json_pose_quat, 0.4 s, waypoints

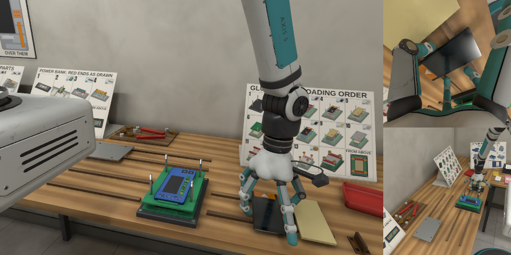R 377 -392 24, 0 1 -100, 1 100 1, 82, tips 0 -49 147, 113 -37 129, 28 40 146, -29 40 146, -113 -37 129. Base. Camera -93 -298 361, 93 19 -32, 22 -98 4
{"arm": {"position": [0.377, -0.392, 0.024], "rotation": [0.000, 0.003, 1.000, 0.003], "gripper": 0.082, "thumb": [0.000, -0.049, 0.147], "index": [0.113, -0.037, 0.129], "middle": [0.028, 0.040, 0.146], "ring": [-0.029, 0.040, 0.146], "little": [-0.113, -0.037, 0.129]}, "base": [0.000, 0.000, 0.000]}

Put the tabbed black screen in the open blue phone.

{"arm": {"position": [0.377, -0.391, 0.022], "rotation": [0.001, 0.003, 1.000, 0.001], "gripper": 0.074, "thumb": [0.000, -0.044, 0.147], "index": [0.113, -0.036, 0.129], "middle": [0.025, 0.035, 0.146], "ring": [-0.026, 0.036, 0.146]}}
